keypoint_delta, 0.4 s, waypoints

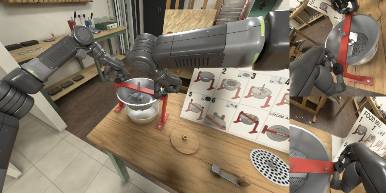R 73 295 352, 0 100 -1, 79 0 62, 17, tips 16 25 106, 17 69 107, 7 44 70, -10 41 61, -21 40 55. L -135 295 460, -1 100 0, -99 -1 -11, 16, tips 18 -25 106, 17 -69 108, 6 -43 72, -10 -41 61, -21 -39 56. Base. Camera 1281, -1 65 76, 100 2 0

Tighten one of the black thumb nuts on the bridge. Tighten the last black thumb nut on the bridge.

R501500500519499492482499508t500500500i500497500m500500504r500499505l500499504 L498499498518501481488501520t499497500i500503500m500500502r500501505l501500503 B500500500
